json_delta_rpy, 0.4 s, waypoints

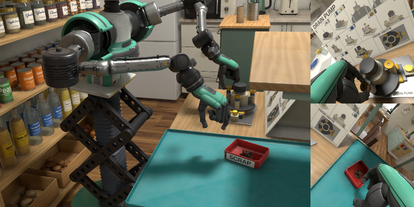R 532 -327 103, 1 -1 -100, 100 5 0, 24, tips 15 19 125, 15 75 125, 6 43 74, -10 40 66, -21 39 59. L 524 31 98, 0 0 -100, -93 -36 0, 9, tips 15 -30 124, 15 -64 125, 7 -45 63, -10 -43 56, -22 -41 51. Base. Camera 685 -1207 558, -33 86 -39, 94 34 -5

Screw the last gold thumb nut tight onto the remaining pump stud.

{"right": {"position": {"x": 0.5, "y": -0.2, "z": -0.1}, "thumb": {"thumb_x": -0.1, "thumb_y": 0.3, "thumb_z": 0.0}, "index": {"index_x": -0.2, "index_y": -0.1, "index_z": 0.3}, "middle": {"middle_x": -0.1, "middle_y": 0.2, "middle_z": -0.3}, "ring": {"ring_x": 0.0, "ring_y": -0.1, "ring_z": 0.0}, "little": {"little_x": 0.0, "little_y": 0.1, "little_z": 0.2}}, "left": {"position": {"x": -0.6, "y": -0.5, "z": -1.6}, "rotation": {"roll": 0.0, "pitch": 0.0, "yaw": -7.0}, "grip": 0.00, "thumb": {"thumb_x": 0.6, "thumb_y": -12.6, "thumb_z": -3.5}, "index": {"index_x": 1.7, "index_y": 11.7, "index_z": -2.9}, "middle": {"middle_x": 0.0, "middle_y": -0.1, "middle_z": 0.0}, "ring": {"ring_x": -0.4, "ring_y": 0.4, "ring_z": -0.2}, "little": {"little_x": 0.4, "little_y": 0.0, "little_z": -0.1}}, "base": {"forward": -0.1, "left": 0.0, "turn_left": 0.0}}
